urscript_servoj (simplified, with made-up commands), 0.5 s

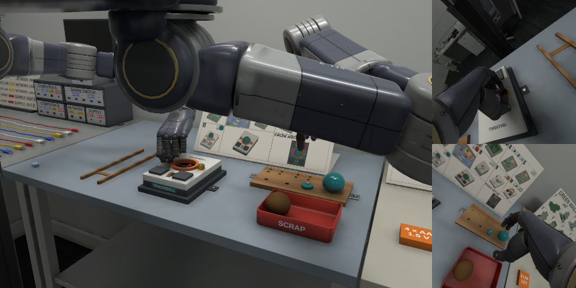R joints 77 81 -79 117 64 -74 38, 458 -294 152, 0 0 -100, 100 0 0, 63, tips 15 8 124, 24 85 125, 7 86 126, -10 40 66, -21 40 59. L joints 11 81 -94 62 116 -102 -122, 423 39 48, 0 0 -100, 100 9 0, 5, tips 17 -32 106, 18 -60 107, 7 -44 71, -10 -40 63, -21 -39 57. Torso joints 519. Base. Camera -270 -466 382, 83 45 -32, 48 -88 0
right: servoj([1.3523, 1.4143, -1.3801, 2.0374, 1.1202, -1.2935, 0.6662])
right: rq_move(88)
right: set_thumb([0.015, 0.008, 0.124])
right: set_index([0.024, 0.085, 0.125])
right: set_middle([0.007, 0.086, 0.126])
right: set_ring([-0.010, 0.040, 0.066])
right: set_little([-0.021, 0.040, 0.059])
left: servoj([0.1836, 1.4181, -1.6456, 1.0793, 2.0187, -1.7830, -2.1221])
left: rq_move(241)
left: set_thumb([0.017, -0.032, 0.106])
left: set_index([0.018, -0.060, 0.107])
left: set_middle([0.007, -0.044, 0.071])
left: set_ring([-0.010, -0.040, 0.063])
left: set_little([-0.021, -0.039, 0.057])
set_torso([0.519])
set_base([0.000, 0.000, 0.0000])

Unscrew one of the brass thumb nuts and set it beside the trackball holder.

right: servoj([1.3528, 1.4148, -1.3791, 2.0359, 1.1219, -1.2934, 0.6644])
right: set_little([-0.022, 0.039, 0.059])
left: servoj([0.5970, 1.3741, -1.6603, 1.4918, 1.9760, -1.1669, -1.1814])
left: rq_move(251)
left: set_thumb([0.018, -0.034, 0.105])
left: set_index([0.019, -0.056, 0.106])
left: set_middle([0.007, -0.044, 0.069])
left: set_ring([-0.010, -0.041, 0.062])
left: set_little([-0.021, -0.040, 0.056])
set_base([0.000, 0.000, 0.0001])
